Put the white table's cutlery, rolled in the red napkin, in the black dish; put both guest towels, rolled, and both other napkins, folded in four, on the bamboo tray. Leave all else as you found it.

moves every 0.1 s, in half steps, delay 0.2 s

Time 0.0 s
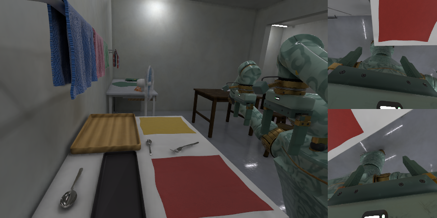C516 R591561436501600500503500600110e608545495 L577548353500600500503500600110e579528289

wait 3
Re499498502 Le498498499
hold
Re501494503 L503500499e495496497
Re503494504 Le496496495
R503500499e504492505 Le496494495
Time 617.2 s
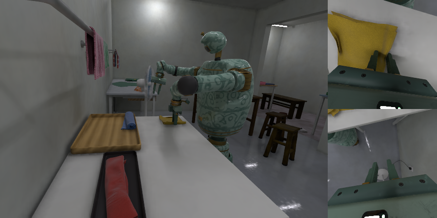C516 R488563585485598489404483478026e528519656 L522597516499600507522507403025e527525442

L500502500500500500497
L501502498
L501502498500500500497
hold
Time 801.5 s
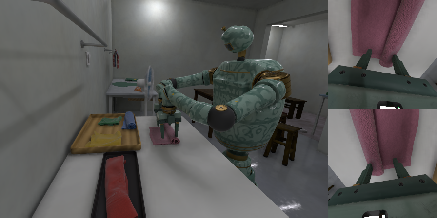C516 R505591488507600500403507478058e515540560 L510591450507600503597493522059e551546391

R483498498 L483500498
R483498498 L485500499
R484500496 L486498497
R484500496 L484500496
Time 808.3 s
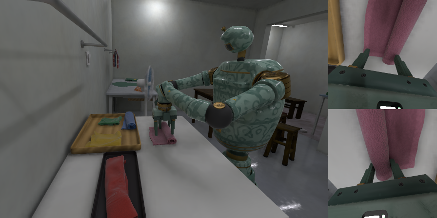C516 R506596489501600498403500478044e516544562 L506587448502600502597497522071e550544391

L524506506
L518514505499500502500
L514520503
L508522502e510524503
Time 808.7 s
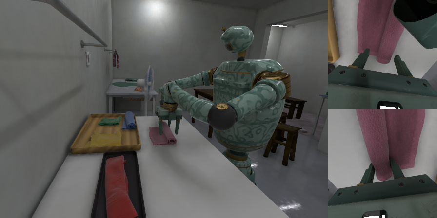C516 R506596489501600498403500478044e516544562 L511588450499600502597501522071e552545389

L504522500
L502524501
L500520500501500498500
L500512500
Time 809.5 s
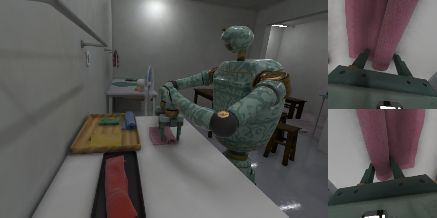C516 R506596489501600498403500478044e516543562 L512595450500600502597500522071e554551390

R500498500500500500497 L500498500500500500497
hold
L503498499500500500497
R502500501500500500497
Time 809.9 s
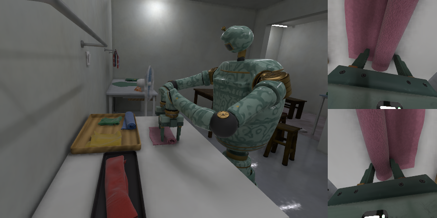C516 R506596489501600498403500478041e516543562 L512595450500600502597500522068e554551390

L502500501500500500497
hold
L500498500500500500497
hold
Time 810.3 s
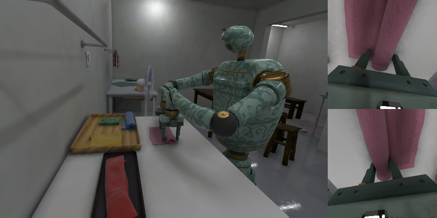C516 R506596489501600498403500478038e516543562 L512595450500600502597500522062e554551390

L500498500500500500497
L502500501
L502500501500500500497
hold
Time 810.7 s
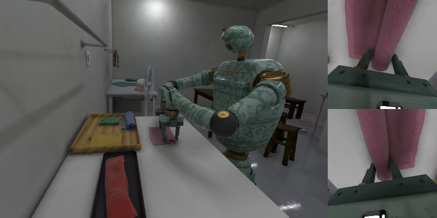C516 R506596489501600498403500478038e516543562 L512595450500600502597500522056e554551390

L501498498500500500497
hold
L502500501499500502497
hold
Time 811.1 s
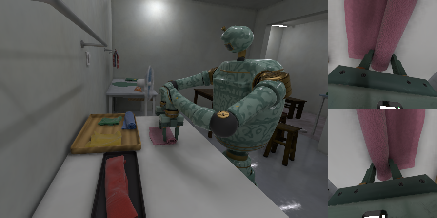C516 R506596489501600498403500478038e516543562 L512595450500600502597500522050e554551390

L502500501500500500497
L500498500
L500498500500500500497
hold
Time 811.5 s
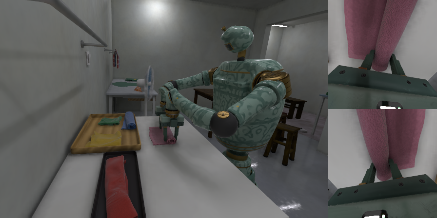C516 R506596489501600498403500478038e516543562 L512595450499600502597500522044e554551390

L500500500500500500497
hold
hold
L502498501
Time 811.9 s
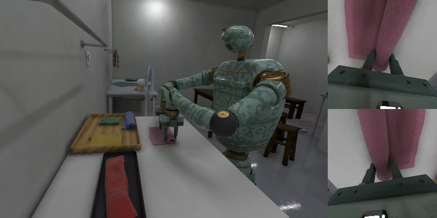C516 R506596489501600498403500478038e516543562 L512595450499600502597500522038e554551390

L504498500
hold
R503498499
L502500501
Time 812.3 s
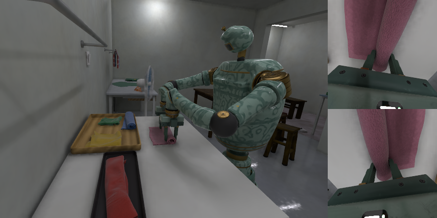C516 R506596489501600498403500478038e516543562 L513595450499600502597500522038e554551390

L504500502
R502498501
L504498500
hold
R502500501
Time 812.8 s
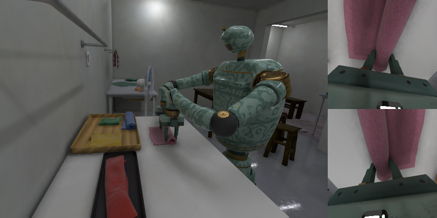C516 R506596489501600498403500478038e516543562 L513595450499600502597500522038e554551390

hold
L502500501
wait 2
L502498501
hold
R502498501500500500520 L500498500500500500520
R500496500 L498498499
R496496498501500498500 L496496500499500497500
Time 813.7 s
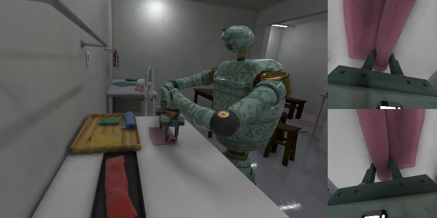C516 R506596489501600498403500478038e517543562 L513595450499600502597500522039e554550390

R492494498502500496500 L492494498500500496500
R488492498500500496500 L489492496503500495500
R488490498500500496500 L486490497502500496500
R489490496502500496500 L488490498500500496500
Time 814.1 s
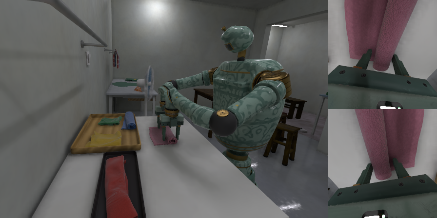C516 R505595489503600499403502478058e516542561 L512594450502600502597498522058e553549390

R489490496 L488490498
R489490499501500498500 L489490496
R488488498 L488488498
R488490498 L488488498
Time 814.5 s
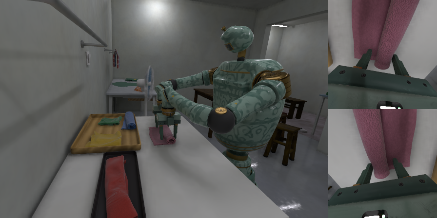C516 R502593488505600500403505478058e515541559 L509593449505600503597495522058e551547392

R488492498 L486492497
R486494497 L486494497
R484494496 L486494497
R486494497 L484496496
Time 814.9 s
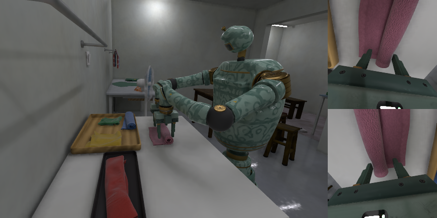C516 R499591487506600500403505478058e514539558 L506591449505600503597495522058e550546393

R486496497 L484496496
R486498497 L486498497
R488498498 L488498498
R491498500 L492498498
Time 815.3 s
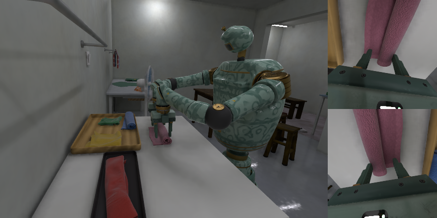C516 R496590486506600500403506478058e514539556 L502590448505600503597495522058e549545394

R496500500
hold
hold
hold
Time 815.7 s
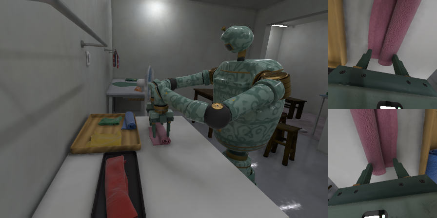C516 R494590486506600500403505478058e514539555 L501590447505600503597495522058e549545395

R498498499 L496500498
R494498499499500502500 L492498498
R489498496 L489498499499500502500
R486498497498500504500 L486498497500500504500
R484496496500500504500 L484498496
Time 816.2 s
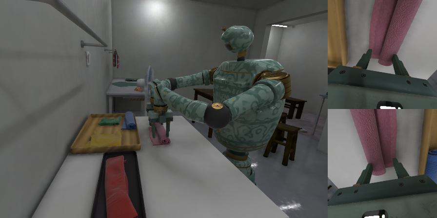C516 R493590486505600499403505478058e514539555 L499590447504600503597495522058e549545395

R484498496 L486498497499500502500
R484498496499500502500 L486498497498500504500
R485498499 L484500496
R485500499 L484500496
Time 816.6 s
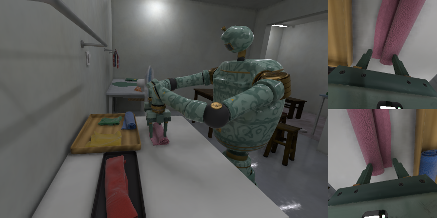C516 R490590485503600499403503478058e514539553 L496589446502600502597497522058e548545397

R486500497501500503500 L486500497e498506512
R484500496 L486498497
R486500497 L486500497
R488500498 L488500498
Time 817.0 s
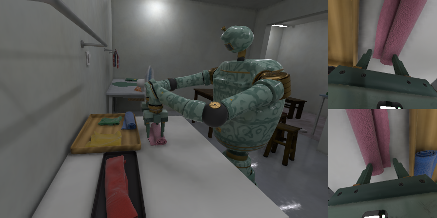C516 R486590484502600499403502478058e513539551 L493590445502600502597498522058e547545399

R492500498 L492498498
R496498498 L496498498
hold
hold
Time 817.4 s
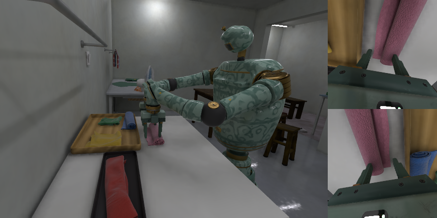C516 R483590484502600499403502478058e513539550 L490590445502600502597498522058e547545400

hold
R504500502500500500493 L502498501500500500493
R506500501 L504498502
R508498502500500500493 L508498502499500502493
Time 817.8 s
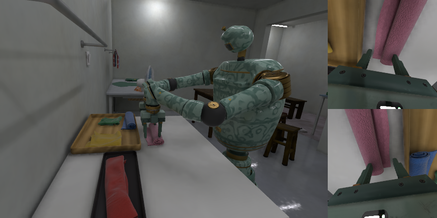C516 R484590484502600499403501478051e513539550 L490590445502600502597498522052e547545400

R511498501 L511500501
R511498501499500502493 L511500501502500501493
R510500503e502510508 L510500503
R510500503499500502493 L510498503499500502493
